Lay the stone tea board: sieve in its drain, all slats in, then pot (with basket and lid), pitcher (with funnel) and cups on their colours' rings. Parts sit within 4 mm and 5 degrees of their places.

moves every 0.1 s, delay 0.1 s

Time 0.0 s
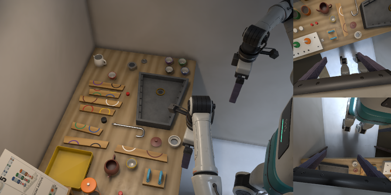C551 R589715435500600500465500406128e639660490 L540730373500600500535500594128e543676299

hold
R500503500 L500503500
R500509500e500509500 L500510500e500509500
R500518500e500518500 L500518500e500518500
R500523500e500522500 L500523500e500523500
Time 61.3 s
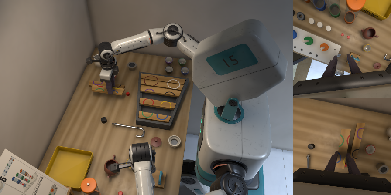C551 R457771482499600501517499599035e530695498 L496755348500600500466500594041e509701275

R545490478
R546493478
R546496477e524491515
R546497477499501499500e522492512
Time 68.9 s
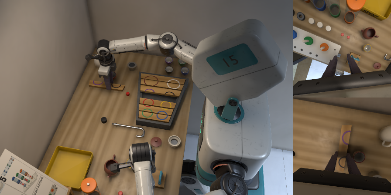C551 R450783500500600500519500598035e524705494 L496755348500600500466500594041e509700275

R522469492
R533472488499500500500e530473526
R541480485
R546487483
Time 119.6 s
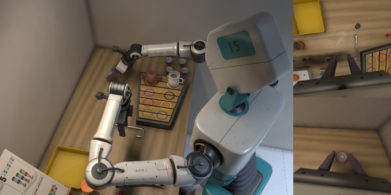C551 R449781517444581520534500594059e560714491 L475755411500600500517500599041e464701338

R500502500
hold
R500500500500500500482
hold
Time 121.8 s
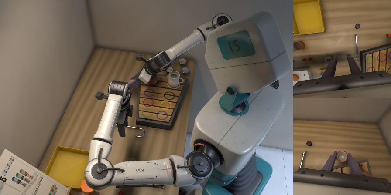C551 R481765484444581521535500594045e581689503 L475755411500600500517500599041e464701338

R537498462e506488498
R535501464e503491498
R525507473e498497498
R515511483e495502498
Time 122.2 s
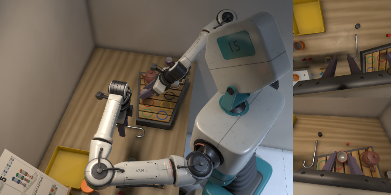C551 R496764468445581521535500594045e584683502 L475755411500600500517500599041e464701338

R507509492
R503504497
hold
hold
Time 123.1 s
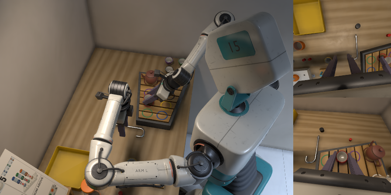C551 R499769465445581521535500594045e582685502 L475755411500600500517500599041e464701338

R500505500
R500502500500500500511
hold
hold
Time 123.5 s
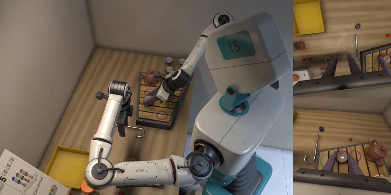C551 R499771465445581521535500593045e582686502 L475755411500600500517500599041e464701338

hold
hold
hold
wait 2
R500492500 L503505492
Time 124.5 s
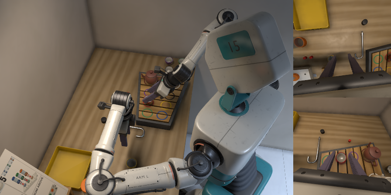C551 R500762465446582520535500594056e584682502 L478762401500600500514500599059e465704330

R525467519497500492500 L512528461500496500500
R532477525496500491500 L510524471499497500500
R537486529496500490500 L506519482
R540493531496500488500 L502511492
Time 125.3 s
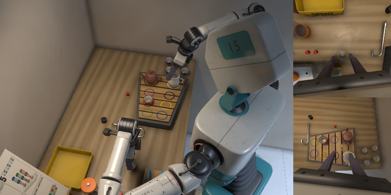C551 R530748488473596509536501593056e616680510 L483775384500600500509500600059e472711310

R541506532496500488500
R541507532497500489500e524511502
R540507531497500490500e522509500
R538507530497500491500
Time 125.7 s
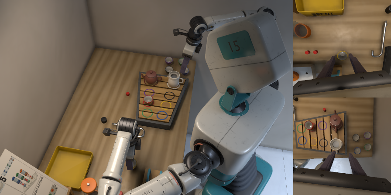C551 R551751503491600502535501594056e631687512 L483775384500600500509500600059e472711310

R536509529498500492500
R527510522499501494500
R516510514
R508506506501500498500
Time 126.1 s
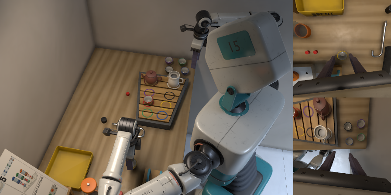C551 R562754512499600499536501593056e637691512 L483775385500600500509500600059e472711310

hold
R499500500
R499500500500500500500
L500502500
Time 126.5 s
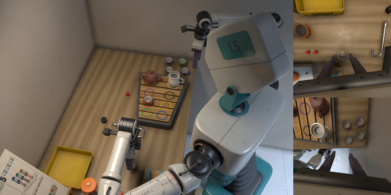C551 R563755513500600500536500593056e638692512 L483775384500600500509500600059e472711310

L500510501
L500517501
L499517501e500501500
L500513501501499500500
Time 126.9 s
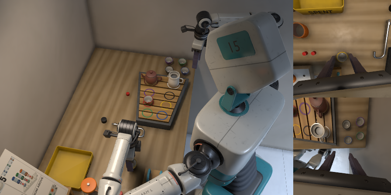C551 R563755513500600500536500593056e638692512 L483781385500600499509501600059e472712311

L500508500
hold
hold
L500500500500500500481
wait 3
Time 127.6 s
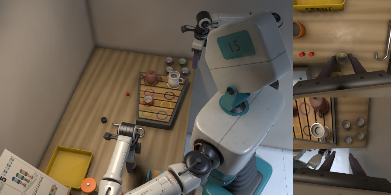C551 R563755513500600500536500593056e638692512 L483783385500600500508500600059e472712310

hold
hold
hold
hold
L501491502
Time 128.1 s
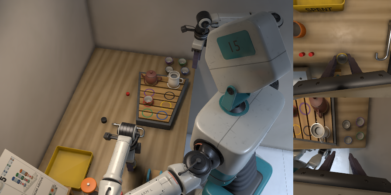C551 R563755513500600500536500593056e638692512 L483783385500600500508500600044e472712310

L503482505
L509477517
L516475531
L521478540500499500500
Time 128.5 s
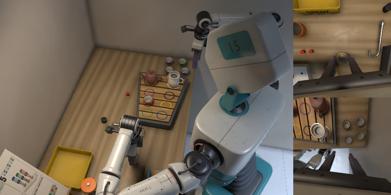C551 R563755513500600500536500593056e638692512 L486775390500600500508500600044e470710314

L524483544500499500500e484486556
L525487546500499500500e489485560
L525489547e494488558
L525491548501499500500e500490558
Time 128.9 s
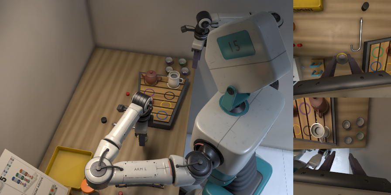C551 R563755513500600500536500593056e638692512 L497768410500600499507501600044e463704340

L526493548501498500500e505490557
L526493548
L525494547501499499500
L525496547
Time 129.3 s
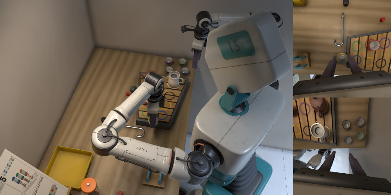C551 R563755513500600500536500593056e638692512 L508764431500600499504501600044e466700366

L525497547501499500500
L525500547
L523503544501499500500
L516508532
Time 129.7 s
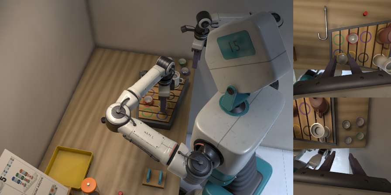C551 R563755513500600500536500593056e638692512 L520764452500600499503501600044e475699388

L509511520
L504509509
L501504503501500500500
hold
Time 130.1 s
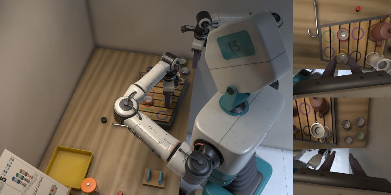C551 R563755513500600500536500593056e638692512 L524767459500600500502500600044e481701397

hold
L500500500
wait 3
L498504500
L496507501
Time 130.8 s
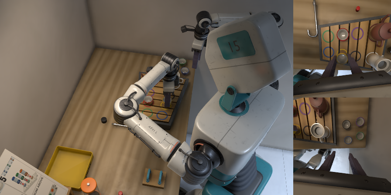C551 R563755513500600500536500593056e638692512 L524767459500600500502500600044e481701397

L497508501
L499507500
L500504500
L500501500500500500512
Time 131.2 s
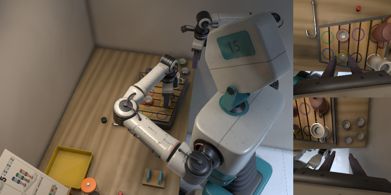C551 R563755513500600500536500593056e638692512 L523771460500600500502500600044e481703397

hold
L500500500
hold
hold
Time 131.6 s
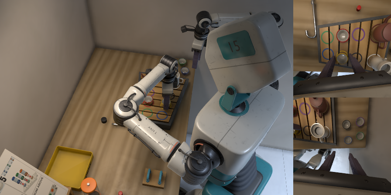C551 R563755513500600500536500593056e638692512 L523771460500600500502500600056e481703397

hold
R492504503500502500500 L500491500
R483508507500505500503 L499482498
R473513511500510500500 L491475490
R465518514500516500500 L481471481
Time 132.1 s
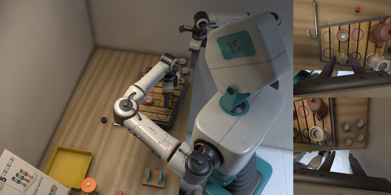C551 R560757515500600500539500592056e635692513 L523767459500600500502500600056e481701397

R461520515500519500500e460495502 L473475471
R459521516500521501500 L468483465e479490460
R460522516501520501500 L465489462e479495456
R463523515501518500500 L464492461
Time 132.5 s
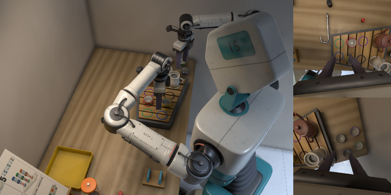C551 R543766521500600499563501578059e617690514 L511756448500600501502499600056e473696383

R472520511501512500500 L464495461
R483515507501506501500 L464496461
R492508503 L465496461
R498503501500501501500 L465496461
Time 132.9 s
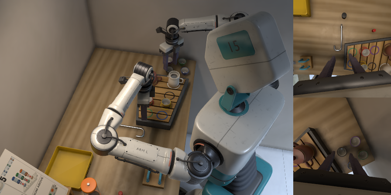C551 R531774526501600500576500565059e604693513 L495754431500600501502499600056e465697362

L464498461
L464498461e501505454
R499500500 L464499461e504504456
L464499461e506506460
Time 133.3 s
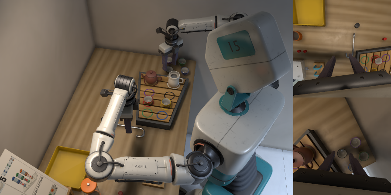C551 R530775527500600500577500564059e603694513 L479752413501600501502499600056e464700341

R500500500 L465502462e508507462
L467504465
L475506473
L484508482
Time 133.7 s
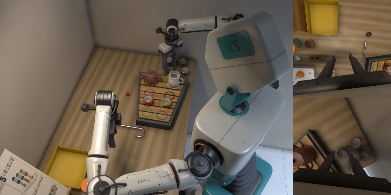C551 R530775527500600500577500564059e603694513 L463753397501600500502499600056e467703323

L492505492
L497501498
hold
hold
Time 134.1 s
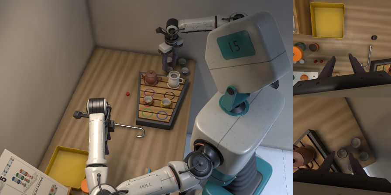C551 R530775527500600500577500564059e603694513 L459755392500600500502500600056e468705319

R501509499
R502518499
R501519500
R500514500
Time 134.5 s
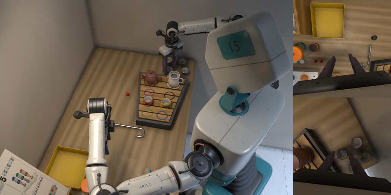C551 R531780526500600500577500564059e603696514 L459755392500600500502500600056e468705319

R500508500
hold
hold
R500500500500500500482
hold
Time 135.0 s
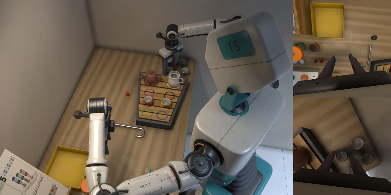C551 R531783526500600500577500564059e603697514 L459755392500600500502500600056e468705319

hold
hold
hold
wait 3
R500492500
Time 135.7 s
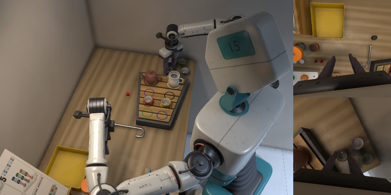C551 R531783526500600500577500564044e603697514 L459755392500600500502500600056e468705319

R500482499
R500468498500501500500
R500458496500502500500
R500453490500503499500
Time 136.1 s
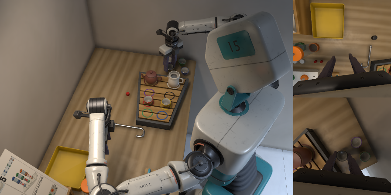C551 R531775526500600500577500564044e604694514 L459755392500600500502500600056e468705319

R499453483500503499500
R498457475500504500500
R498464466500504500500e501478491
R499475458500504499500
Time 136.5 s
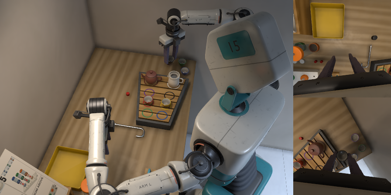C551 R530755519500600500580500560044e605686511 L459755392500600500502500600056e468705319

R498485453500504499500 L500500500
R497494451499504500500
R498502450499504500500
R498511451499504500500
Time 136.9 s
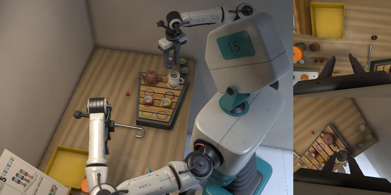C551 R529747499500600501584499554044e604678508 L459755392500600500502500600056e468705319

R498520454499504500500
R498531463499503500500e485501496
R498537474499503500500
R499533486
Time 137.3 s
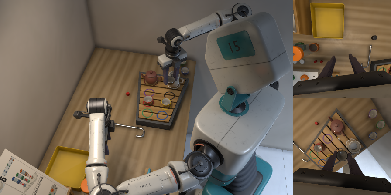C551 R528756479500600501587499550044e597677505 L459755392500600500502500600056e468705319

R500525495
R500514499500500501500
R500505500
R500501500
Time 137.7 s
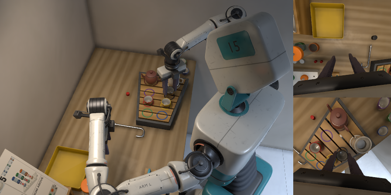C551 R528767475500600500588500548044e594681506 L459755392500600500502500600056e468705319

hold
hold
R500504500
R501508500
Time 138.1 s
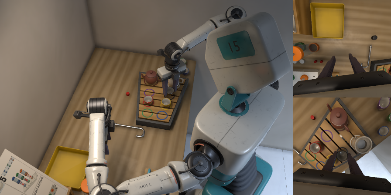C551 R528768475500600500588500548044e594681506 L459755392500600500502500600056e468705319

R501509500
R500507500
hold
R500501500500500500511
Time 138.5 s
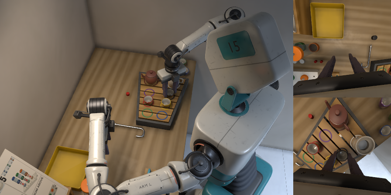C551 R528771475500600500588500548044e593682506 L459755392500600500502500600056e468705319

hold
hold
hold
hold
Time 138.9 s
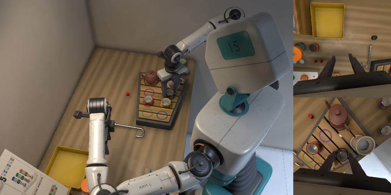C551 R528771475500600500588500548055e593682506 L459755392500600500502500600056e468705319

hold
R500491500
R500480501
R500467504502501501500
R500458509504501502503
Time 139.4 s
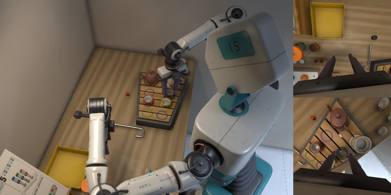C551 R528765475500600500588500548055e594681506 L459755392500600500502500600056e468705319

R500458523505501502500e517482496
R501467537506501503500
R502483548507501503500
R502498554507501503500
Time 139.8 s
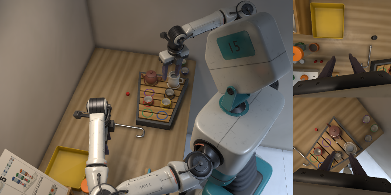C551 R529749488495599509589500546058e602674505 L459755392500600500502500600056e468705319

R501509555508501504500
R501516554509501505500
R501520553509502504500e513511508
R501521552508502504500e511511507
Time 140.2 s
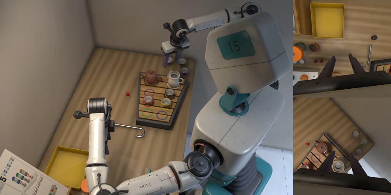C551 R530754512490597521589500545058e610679509 L459755392500600500502500600056e468705319

R501522551508501504500e510513507
R502524550508501504500e508515507
R501525548507501504500e505515506
R501526543506501503500e504520507
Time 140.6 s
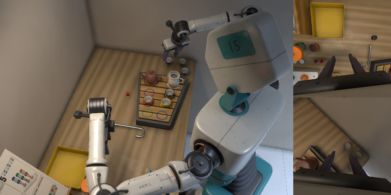C551 R530764534485594532590500543058e614684512 L459755392500600500502500600056e468705319

R501524530504501502500e503522507
R501519518503500501500e501516505
R500511508
R499504502
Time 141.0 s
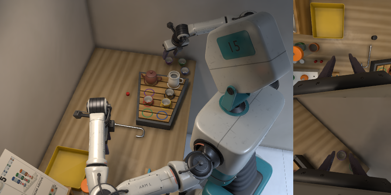C551 R531773546483592537591499542058e615692514 L459755392500600500502500600056e468705319

hold
R500500500
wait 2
R499506500
R499513501
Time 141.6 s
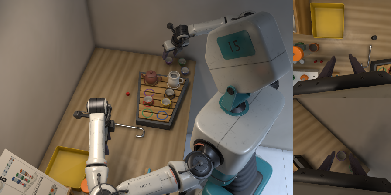C551 R531774547483591537591500542058e614693515 L459755392500600500502500600056e468705319

R500517501
R500516500
R499513499500500501500
R500509500
